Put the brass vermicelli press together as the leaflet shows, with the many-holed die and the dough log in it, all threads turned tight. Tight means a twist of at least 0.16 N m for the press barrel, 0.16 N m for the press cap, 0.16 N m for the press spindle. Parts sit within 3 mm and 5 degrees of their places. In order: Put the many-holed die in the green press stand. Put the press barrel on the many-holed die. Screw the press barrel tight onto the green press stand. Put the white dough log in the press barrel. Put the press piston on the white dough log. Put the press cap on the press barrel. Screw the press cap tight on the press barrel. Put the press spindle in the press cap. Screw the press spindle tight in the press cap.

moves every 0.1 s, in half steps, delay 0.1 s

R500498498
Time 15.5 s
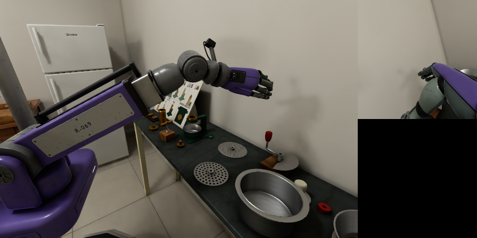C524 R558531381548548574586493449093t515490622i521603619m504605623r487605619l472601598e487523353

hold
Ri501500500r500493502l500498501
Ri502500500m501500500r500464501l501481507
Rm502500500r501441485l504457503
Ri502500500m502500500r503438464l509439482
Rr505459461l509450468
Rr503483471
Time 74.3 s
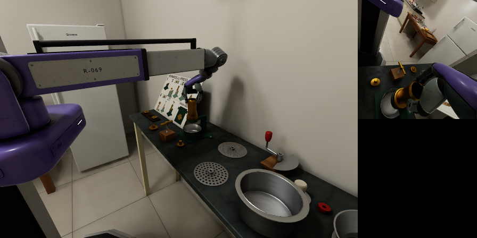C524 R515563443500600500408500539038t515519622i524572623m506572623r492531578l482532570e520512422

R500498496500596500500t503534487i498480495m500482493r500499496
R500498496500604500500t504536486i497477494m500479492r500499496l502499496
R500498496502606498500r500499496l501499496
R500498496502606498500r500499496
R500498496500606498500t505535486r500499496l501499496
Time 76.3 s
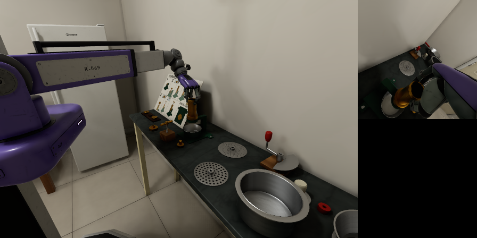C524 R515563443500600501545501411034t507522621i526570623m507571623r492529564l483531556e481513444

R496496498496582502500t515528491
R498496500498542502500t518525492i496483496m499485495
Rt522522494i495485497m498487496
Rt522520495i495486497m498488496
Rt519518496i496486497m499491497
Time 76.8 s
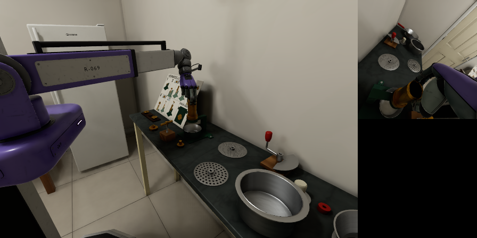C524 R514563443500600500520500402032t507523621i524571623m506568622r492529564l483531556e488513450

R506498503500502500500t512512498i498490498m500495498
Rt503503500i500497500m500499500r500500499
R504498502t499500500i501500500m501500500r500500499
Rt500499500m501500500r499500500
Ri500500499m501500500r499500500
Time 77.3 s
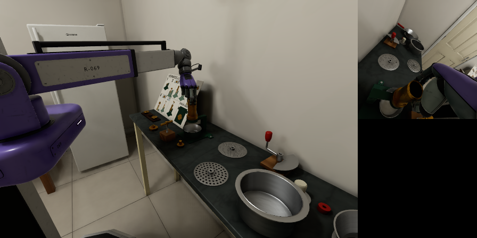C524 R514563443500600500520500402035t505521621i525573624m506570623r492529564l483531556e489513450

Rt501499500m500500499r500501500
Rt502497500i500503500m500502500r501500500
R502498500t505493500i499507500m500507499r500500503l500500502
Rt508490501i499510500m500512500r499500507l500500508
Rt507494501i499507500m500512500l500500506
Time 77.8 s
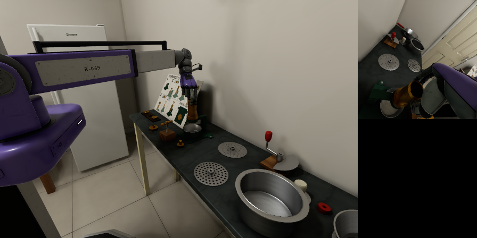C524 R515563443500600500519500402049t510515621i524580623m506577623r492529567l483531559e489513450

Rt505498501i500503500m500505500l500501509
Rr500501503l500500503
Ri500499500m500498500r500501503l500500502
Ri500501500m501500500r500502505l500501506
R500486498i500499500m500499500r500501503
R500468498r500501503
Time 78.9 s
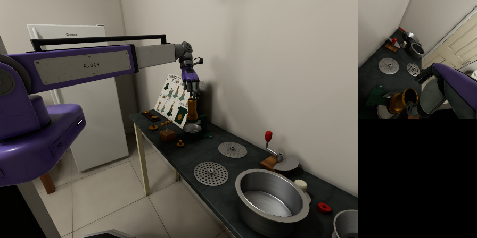C524 R520554436499600500529500404054t515513622i524582623m506582623r492532578l482532570e492505443

R562502418500482500500
R566508411500482498500
R566512409500482498500
R566514411500482498500
R568516411500480498500
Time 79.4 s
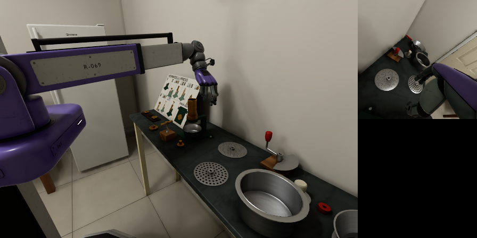C524 R535556416499600500542501409054t515513622i524582623m506582623r492532578l482532570e502507422

R566518411500480498500
R566520411500482498500
R566520411500482498500
R566522411500482498500
R566524411500482498500
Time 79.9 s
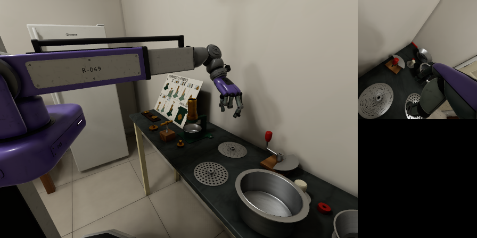C524 R553562394499600500557501418054t515513622i524582623m506582623r492532578l482532570e513512400

R566526411500482498500
R566526411500480498500
R564528411500482498500
R564530413500482498500
R564532415500482498500
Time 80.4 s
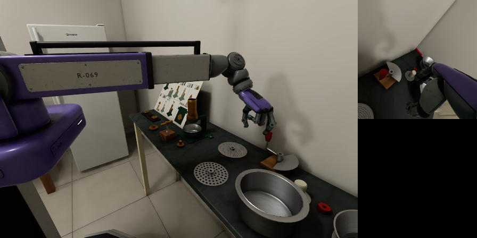C524 R572570369499600500571501430054t515513622i524582623m506582623r492532578l482532570e526518379

R564534413500482498500
R564536413500482498500
R561538420500482498500
R553542429500480498500
R541540444500480498500
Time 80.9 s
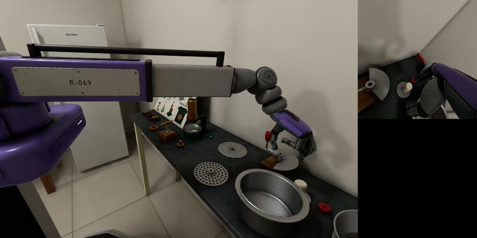C524 R586579350499600500581501441054t515513622i524582623m506582623r492532578l482532570e538527358

R528536461500482498500
R514526479500488498500
R503510492500494498500
hold
hold
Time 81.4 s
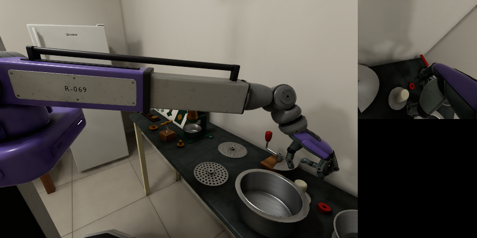C524 R592585343500600499587500451054t515513622i524582623m506582623r492532578l482532570e541532352

hold
hold
R498498500
hold
R498500500
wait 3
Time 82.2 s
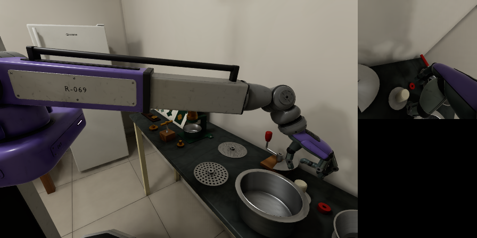C524 R592586344500600499587500451054t515513622i524582623m506582623r492532578l482532570e541532352

R500508500
R502518502502500500500
R504530502
R502534500
R500536500
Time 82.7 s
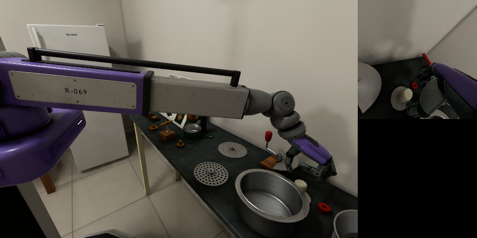C524 R593591344500600500587500451054t515513622i524582623m506582623r492532578l482532570e542537352

R500536498t500501500i500499500m500499500
R500532498t500505500i500496500m500495500
R498524498
R498514500i500496500m500496500
Ri500497500
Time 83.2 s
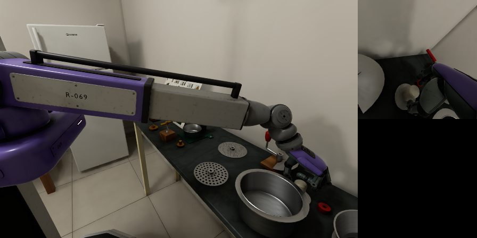C524 R593599344500600500587500451045t515517622i524578623m506577623r492532578l482532570e542544352

hold
Rt500503500i500497500m500498500
Rt500506500i500494500m500494500
R498498498t500509500i500491500m500491500
Rt500510500i500494500m500490500
Rt500504500i500494500m500495500
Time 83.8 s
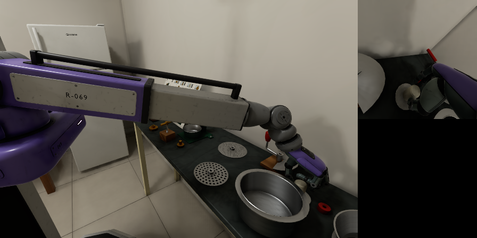C524 R593599344500600500587500451028t515525622i524569623m506569623r492532578l482532570e542544352

Rt500500499i500498500m500499500
Rt501505498i499496499m500498499r500499499
Rt501512496i499495499m500495498r500499496l501499497
Rt501511497
Rt501511497i499495499r500499496l502499496
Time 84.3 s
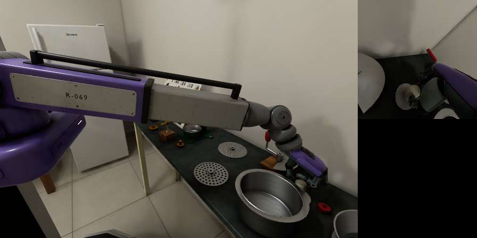C524 R593599344500600500587500451025t515527621i524567623m506567623r492531576l482531568e542544352

Ri499494499r500499496l502500496
Rt501509498r500499496l502500496
Rr500499496l501499496
Rr500499496l500499496
R498488498
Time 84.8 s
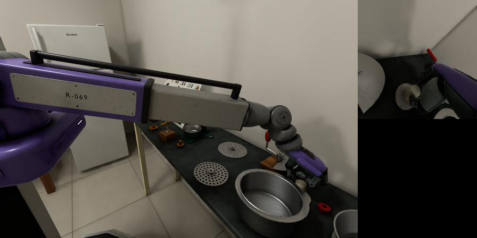C524 R593599344500600500587500451025t515527622i524567623m506567623r492530572l484531562e542544352

R498472498r500499496l500500497
R496452502500506500500r500499496
R497434510500516500500
R496418518500522500500t500510498r500500496l501501498
R493410529500524500500
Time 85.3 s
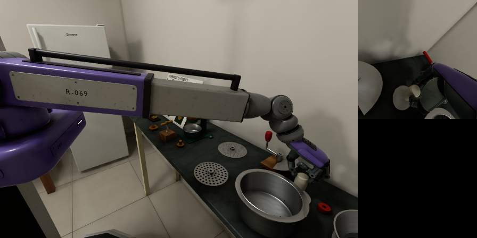C524 R592586346500600500582500443025t515527622i524566623m506567623r492528567l483530558e542533356

R489404535500524500500t501512497i499494499m500494498
R488402539500524500500t501513496i499493499m500493498r499500497
R488406541500524500500t501514495i499492498
R487408548500524500500t501515495i499491498m500491497
R483410550500524500500l500500501
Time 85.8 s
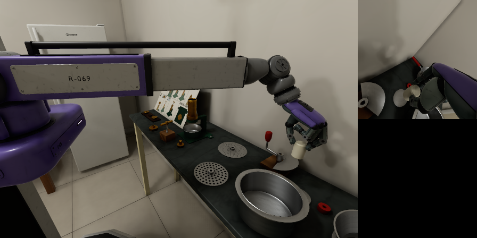C524 R590564355501600501569500428024t514528622i524566623m506567623r492528564l483531556e543512369

R479414554500524502500
R477422556500524502500
R473436555500524500500
R471456551500524500500
R472478541500524502500
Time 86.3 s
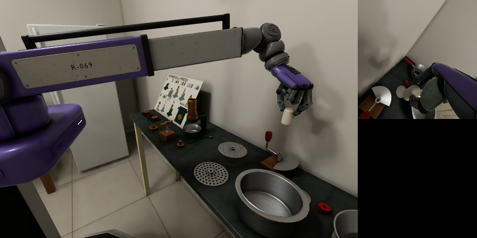C524 R584545370501600500552500414024t514528622i524566623m506567623r492528564l483531556e542497385

R480492526500518502500
R489498511
Rt502513497i499493499m500493498
Rt502510497i499494499m500494498
hold
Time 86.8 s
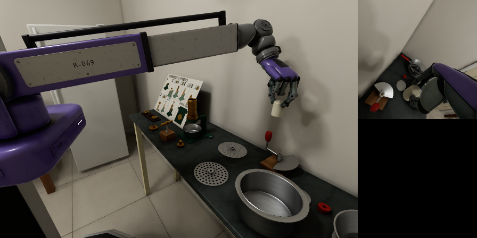C524 R581544375500600500543500410024t515527622i524566623m506567623r492528564l483531556e542496390

hold
Rt501511497
hold
hold
R498496496
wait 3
B499502500
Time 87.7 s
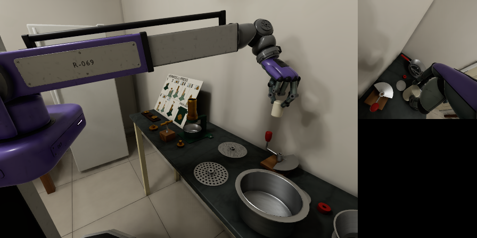C524 R581544374500600500543500410024t515527622i524566623m506566623r492528564l483531556e542496390

B496507500
B491514500
B487521500
B483528500
B479534500
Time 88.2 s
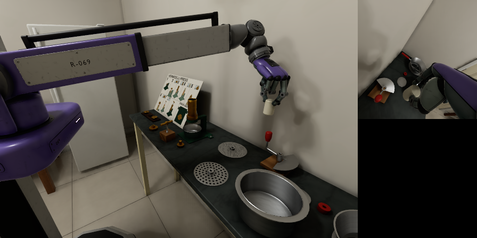C524 R574544382500600500543500410024t515527622i524566623m506566623r492528564l483531556e534496397

R498498500 B476539500
B473545500
B471548500
B469551500
B468552500
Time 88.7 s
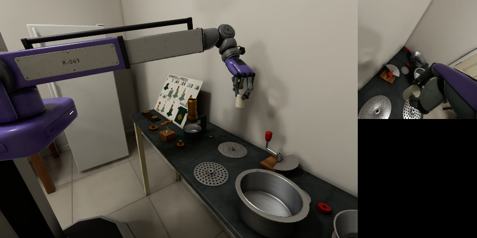C524 R554544403500600500543500410024t515527622i524566623m506566623r492528564l483531556e515496418

B467553500
B467553501
B468552501
B470549500
B473545500
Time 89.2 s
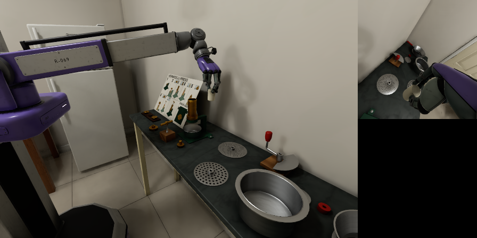C524 R531544427500600500543500410024t515527622i524566623m506566623r492528564l483531556e492496442

B476540500
B478536500
B482529500
B486523500
B491515500
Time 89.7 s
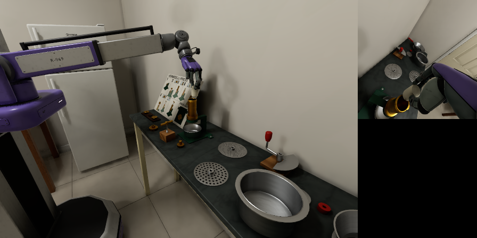C524 R516543442500600500543500410024t515527622i524566623m506566623r492528564l483531556e477496457

B495508500
hold
hold
hold
R498506498
